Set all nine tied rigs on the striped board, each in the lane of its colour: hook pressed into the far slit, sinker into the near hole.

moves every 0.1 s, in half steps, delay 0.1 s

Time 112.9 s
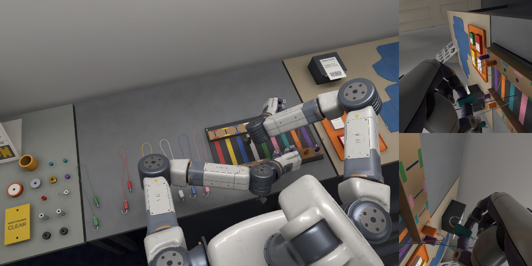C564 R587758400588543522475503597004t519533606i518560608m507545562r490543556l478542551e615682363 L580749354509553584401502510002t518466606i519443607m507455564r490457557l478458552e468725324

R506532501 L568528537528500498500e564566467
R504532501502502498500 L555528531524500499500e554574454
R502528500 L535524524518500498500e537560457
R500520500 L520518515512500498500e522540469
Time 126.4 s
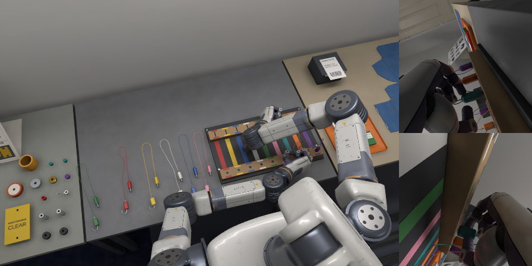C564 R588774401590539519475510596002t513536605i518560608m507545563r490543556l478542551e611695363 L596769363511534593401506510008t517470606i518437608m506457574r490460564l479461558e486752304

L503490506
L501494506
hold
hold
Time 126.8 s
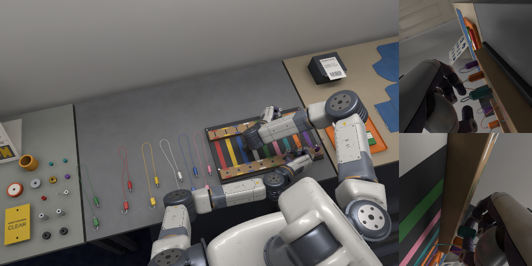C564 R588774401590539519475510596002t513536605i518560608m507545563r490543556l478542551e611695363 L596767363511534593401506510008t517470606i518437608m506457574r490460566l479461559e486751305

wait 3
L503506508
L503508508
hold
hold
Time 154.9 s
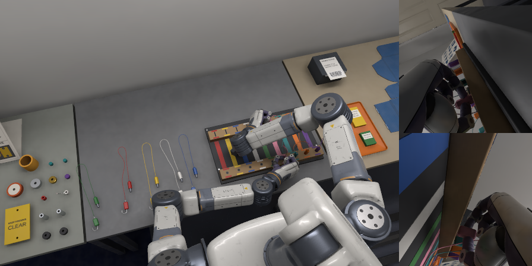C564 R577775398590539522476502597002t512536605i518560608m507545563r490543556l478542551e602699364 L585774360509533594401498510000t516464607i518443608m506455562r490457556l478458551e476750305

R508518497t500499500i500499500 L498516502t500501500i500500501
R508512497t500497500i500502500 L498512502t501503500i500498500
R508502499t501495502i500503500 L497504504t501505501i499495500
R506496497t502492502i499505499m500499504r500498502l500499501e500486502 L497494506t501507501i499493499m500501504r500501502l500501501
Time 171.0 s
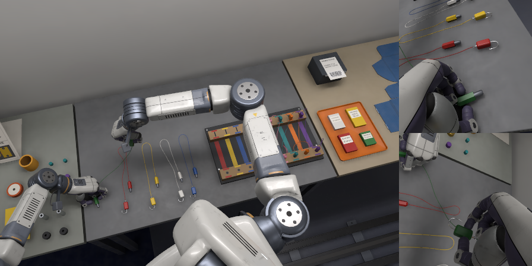C564 R444744361527596503405526517004t518533606i518560608m507544566r490542559l479541553e536685366 L405787319511595471412496453009t517470607i517435608m506457574r490460566l478460559e375712249

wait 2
Lt500496500i500505501
hold
Lt500496500
Li500505500
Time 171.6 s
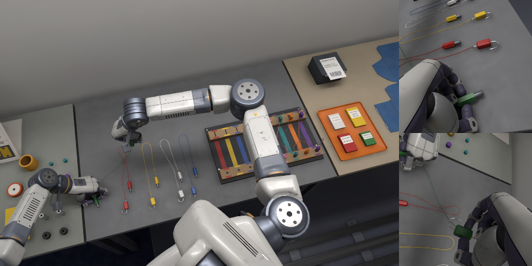C564 R444744361527596503405526517004t518533606i518560608m507544566r490542559l479541553e536685366 L405787319511595471412496453004t517468607i518439608m506457574r490460566l478460559e376713249

Lt500502499i500501499
Lt501500498i501503498m500499499
Lt501497497i501504497m500500497r500500497l500500497
Lt501495498i501504498m500500497l501500497
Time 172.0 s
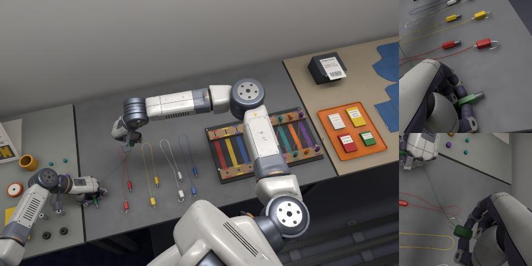C564 R444744361527596503405526517004t518533606i518560608m507544566r490542559l479541553e536685366 L405787319511595471412496453004t517468606i518441607m507457573r490460566l478460559e376713249

Lm500500497r500500497
Li500503500m500500497r500500497l501499498
Lt500499500i500502501m500500497l500500498
L500500500i500502500m500500497r500500497l500500498
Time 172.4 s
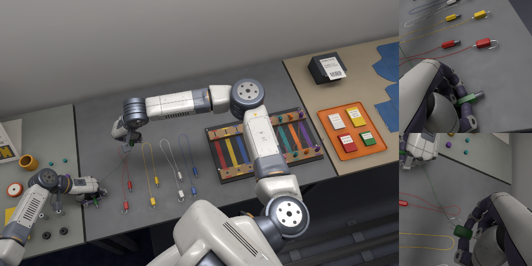C564 R444744361527596503405526517004t518533606i518560608m507544566r490542559l479541553e536685366 L405787319511595471412496453002t518466605i519442607m507457569r490460562l479460556e376713249

L500500500r500499498l500499498
L500498500t500498499i501503499m500499498
L500488500t499499499i500502499
L500474498t500499499r499499500
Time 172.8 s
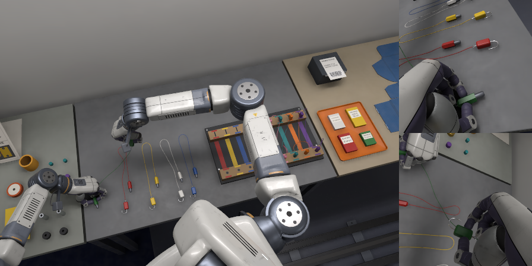C564 R444744361527596503405526517004t518533606i518560608m507544566r490542559l479541553e536685366 L405787319511595471412496453002t518466606i519442608m507456566r491459559l479459553e375712249

L502454498502500500500m500500501
L503434496504500499500e485468478
L507416493506502501500t500498499i501503499l500501501e482460470
L513406490510504501500e481456466
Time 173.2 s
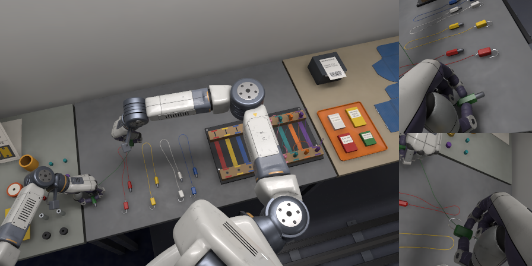C564 R444744361527596503405526517004t518533606i518560608m507544566r490542559l479541553e536685366 L405779319511596472412497453002t518466606i518442608m507456566r490459559l479459553e374709246

L521400489514506502500e483456462
L525396491519506504500e485458460
L527402490521506503500e489466463
L527414492518506502500e492472469
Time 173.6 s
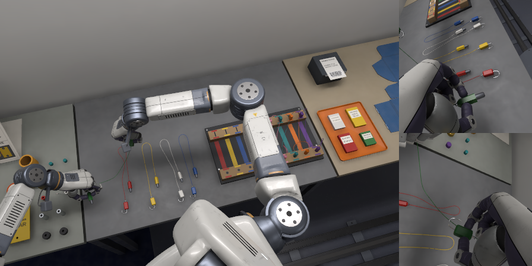C564 R444744361527596503405526517004t518533606i518560608m507544566r490542559l479541553e536685366 L408759317508598482410499456002t518466606i519442608m507456567r490458559l478460554e370700239

L521430493514504500500i500503499e495476480
L516454496508502501500e496482486
L508472499504502499500
L504490499502502500500
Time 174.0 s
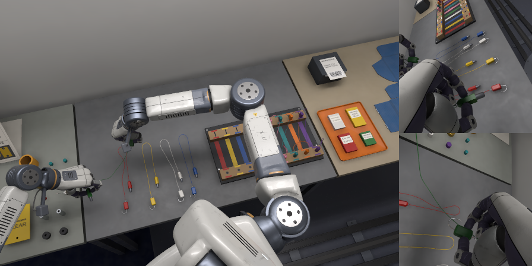C564 R444744361527596503405526517004t518533606i518560608m507544566r490542559l479541553e536685366 L413745316506600492409502459002t518466606i519442608m507456567r490458559l478460554e369695234

hold
Rt499502498i500498499m500500501r500500501l500500501
hold
hold
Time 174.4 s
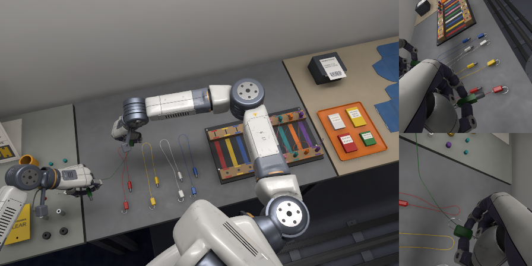C564 R444744361527596503405526517004t518533606i518560608m507544566r490542559l479541553e536685366 L413743316506600493409503460002t518466606i518442608m507456567r490458559l478460554e369694234

L500500500
hold
B499495493
B497486477
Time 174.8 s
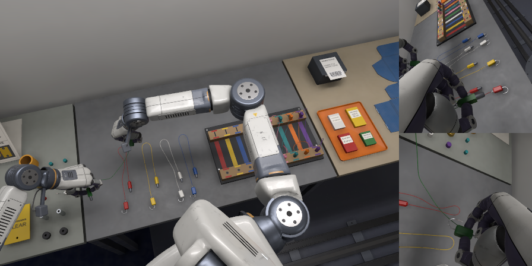C564 R444744361527596503405526517004t517533605i518560608m507544566r490542560l478541554e536685366 L413743316506600493409503460002t518466606i518442608m507456567r490458559l478460554e369694234

B494476460
B493471450
B494471452
B496478464
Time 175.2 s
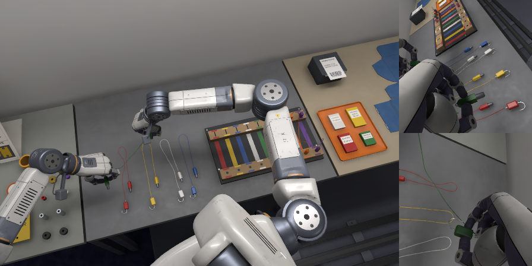C564 R465744370527596500407526526004t517533605i518560608m507544567r490542560l478541554e557685365 L430743328506600492405503469002t518466606i518442608m507456567r490458559l478460554e377694251

B499489483
hold
Rt501500500
hold
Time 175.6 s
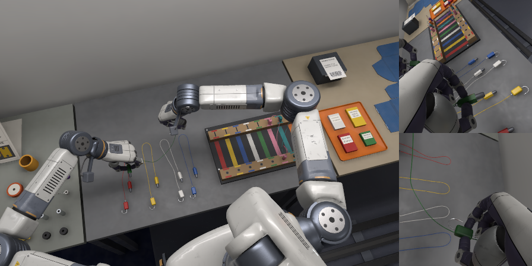C564 R480744375526597498409525532004t517533605i518560608m507544567r490542560l478541554e572685364 L443743335504600492403502476002t518466606i518442608m507456567r490458559l478460554e384694262

hold
hold
Lt500499500i501504498
hold
